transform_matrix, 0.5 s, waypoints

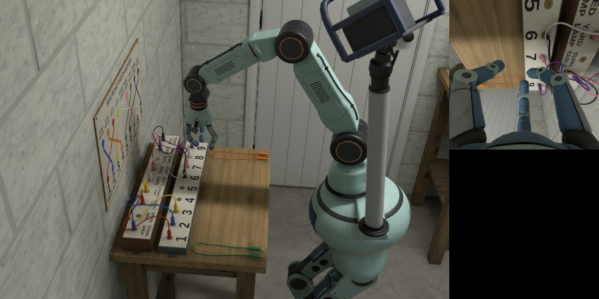R 466 -105 159, -3 -6 -100, 85 -53 1, 35, tips 0 -45 147, 13 7 146, -13 8 146. Base. Camera 253 1469 1239, 7 -82 -57, -100 -9 2
matrix: 0.533 0.845 -0.031 0.466 0.843 -0.534 -0.064 -0.105 -0.071 0.008 -0.997 0.159; gripper: 0.035; thumb: 0.000 -0.045 0.147; index: 0.013 0.007 0.146; middle: -0.013 0.008 0.146
base: 0.000 0.000 0.000

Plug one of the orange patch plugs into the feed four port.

matrix: 0.100 0.995 -0.013 0.305 0.995 -0.100 0.009 -0.207 0.008 -0.014 -1.000 0.111; gripper: 0.034; thumb: 0.000 -0.045 0.146; index: 0.013 0.008 0.146
